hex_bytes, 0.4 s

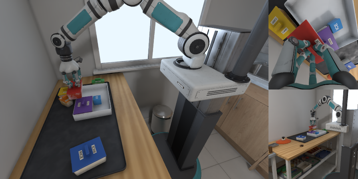R -365 381 639, 0 100 -2, 29 -2 -96, 25, tips 0 -28 145, 10 -2 147, 11 11 144, -12 12 144, -13 -4 146. Base. Camera 1428, 0 55 84, 100 -1 0

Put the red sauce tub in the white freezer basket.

94147A90F80480C843F0C80080080080080080080080080080080080080C7FF7FE800800800
